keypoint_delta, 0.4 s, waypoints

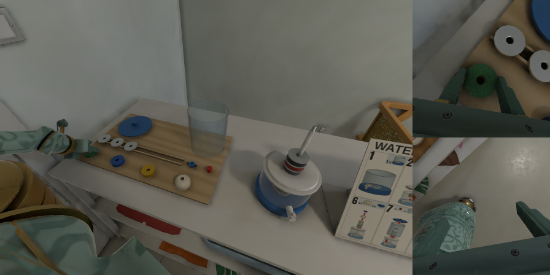R 437 598 -140, 0 100 0, 72 0 -69, 110. L -504 528 495, -6 82 57, 100 1 9, 50. Base. Head 36 42. Camera 1335, 0 67 74, 100 0 0

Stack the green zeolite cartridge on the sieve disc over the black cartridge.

R500501500 L509469501492501497512503499 B500500500 E500500
